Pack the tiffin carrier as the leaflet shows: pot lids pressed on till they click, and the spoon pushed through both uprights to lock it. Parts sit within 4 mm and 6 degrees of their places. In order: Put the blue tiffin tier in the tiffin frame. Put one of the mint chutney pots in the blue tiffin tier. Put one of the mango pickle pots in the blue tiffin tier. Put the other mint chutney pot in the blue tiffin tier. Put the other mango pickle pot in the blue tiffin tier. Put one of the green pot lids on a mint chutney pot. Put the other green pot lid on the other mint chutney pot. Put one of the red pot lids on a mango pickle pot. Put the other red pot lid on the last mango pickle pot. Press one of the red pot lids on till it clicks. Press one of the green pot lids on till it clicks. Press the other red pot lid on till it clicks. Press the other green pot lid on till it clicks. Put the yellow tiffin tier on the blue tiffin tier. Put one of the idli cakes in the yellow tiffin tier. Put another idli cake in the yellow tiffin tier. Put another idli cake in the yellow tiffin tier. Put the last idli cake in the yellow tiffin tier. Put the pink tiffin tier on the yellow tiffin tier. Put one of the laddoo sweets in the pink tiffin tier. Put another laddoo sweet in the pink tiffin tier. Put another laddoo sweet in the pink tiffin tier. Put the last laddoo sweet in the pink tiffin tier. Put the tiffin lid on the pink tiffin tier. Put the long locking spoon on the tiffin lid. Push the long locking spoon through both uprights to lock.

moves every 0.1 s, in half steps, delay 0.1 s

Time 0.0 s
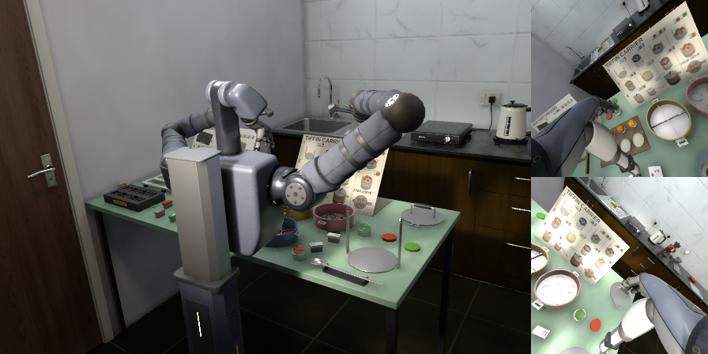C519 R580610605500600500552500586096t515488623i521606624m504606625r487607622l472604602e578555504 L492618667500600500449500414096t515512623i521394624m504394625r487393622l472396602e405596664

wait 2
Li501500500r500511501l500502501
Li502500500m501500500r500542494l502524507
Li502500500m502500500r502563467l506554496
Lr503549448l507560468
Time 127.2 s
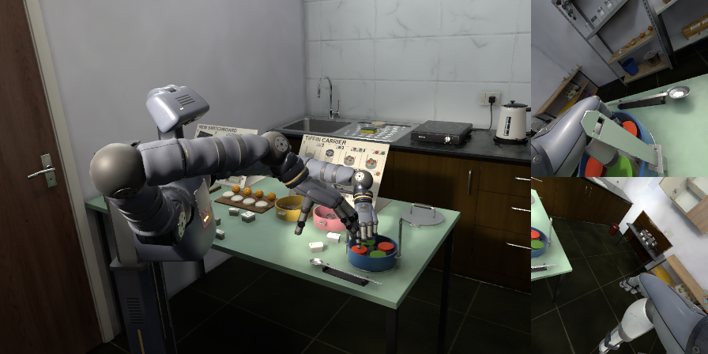C519 R526610468500600500599500490096t515488623i521606624m504606625r487607622l472604602e433555426 L566675565497598483514518597000t521455581i517453624m506456575r490460566l477461559e510626641

Li500501500
Li499500500
Li500499500
hold
hold
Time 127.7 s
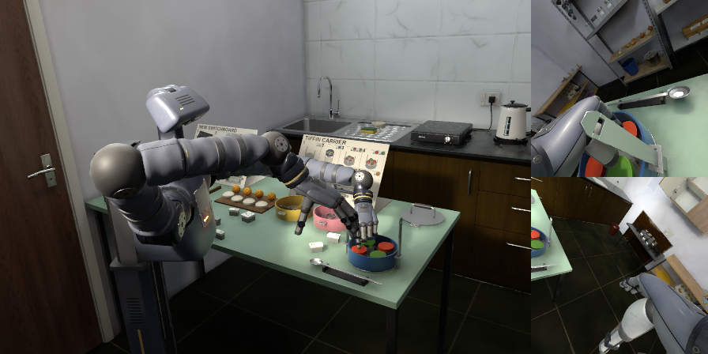C519 R526610468500600500599500490096t515488623i521606624m504606625r487607622l472604602e433555426 L566675565497598483514517597000t521456581i517453624m506456575r490460566l477461559e510626641

L500506500i500501500
L500510500i500502500
L500514500
L499518502i500499500
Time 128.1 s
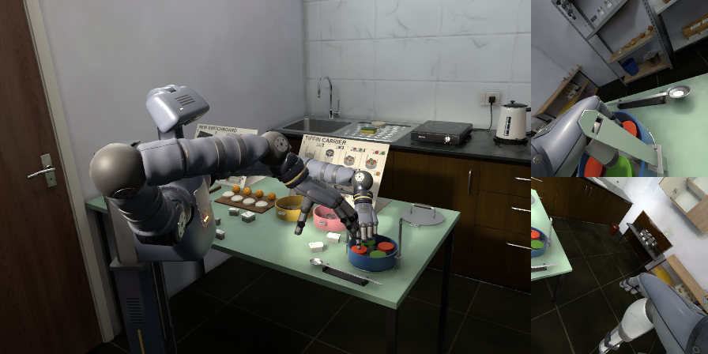C519 R525610468500600500599500490096t515488623i521606624m504606625r487607622l472604602e433555426 L566676565497598483514518597000t521456581i517453624m506456575r490460566l477461559e510626641

L501524503
L501528503i500499500
L500530504
L500532504i499498501
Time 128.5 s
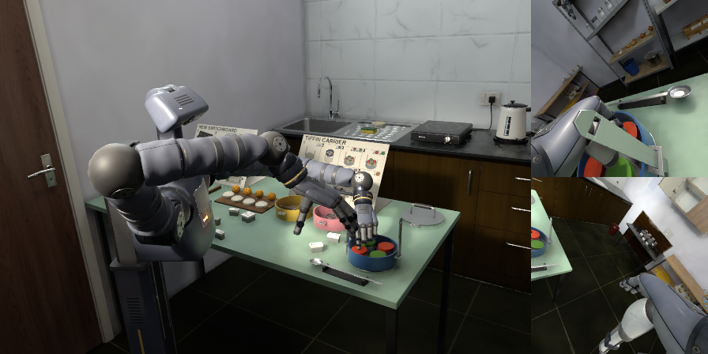C519 R525610468500600500599500490096t515488623i521606624m504606625r487607622l472604602e433555426 L566676564498598482514518597000t521456581i518454623m506456575r490460566l477461559e511627641

L501534507i499497502
L501536507i499497501
Li499496501
hold
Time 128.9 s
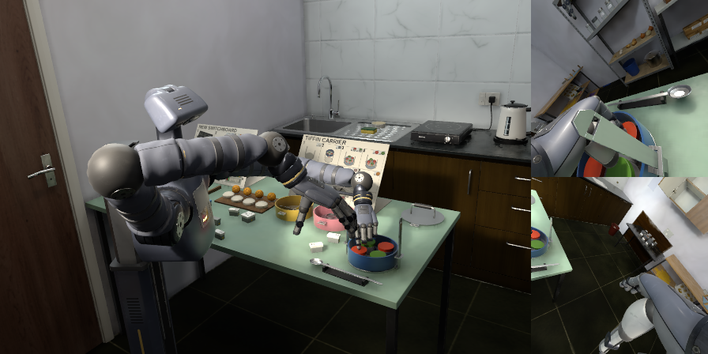C519 R525610468500600500599500490096t515488623i521606624m504606625r487607622l472604602e433555426 L566676564498598481514519597000t521456581i518455623m506456575r490460566l477461559e510627640

Li499496501
Li499495502
L500532504
L501518503i499494502
L501504503i499493502
L511488514i499493502
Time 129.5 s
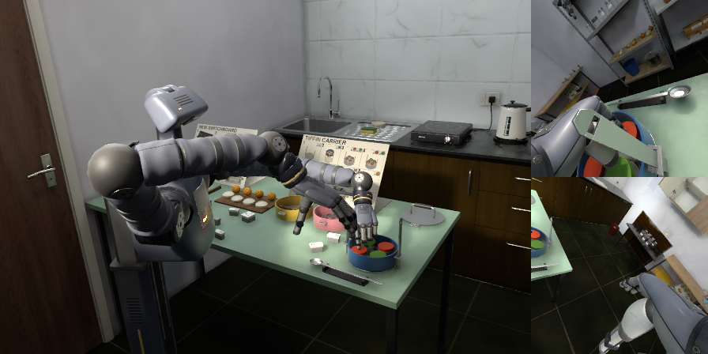C519 R525610468500600500599500490096t515488623i521606624m504606625r487607622l472604602e433555426 L566676564497598482514518597000t521456581i518454624m506456575r490460566l477461559e510627641

L524476529498500499500
L539470549i500498501
L546480561501500498500i500501500
L537504548
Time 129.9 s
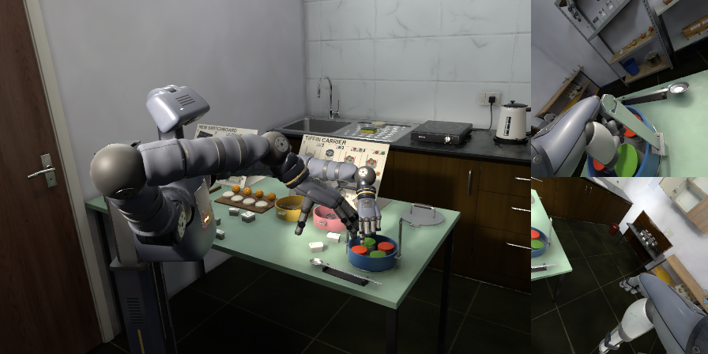C519 R526610468500600500599500490096t515488623i521606624m504606625r487607622l472604602e433555426 L571672570497598482514518597000t521456581i517450625m506456575r490460566l477461559e511625640

L519526525502500501500i500502499e506500487
L506524507
L502508501
L499502502
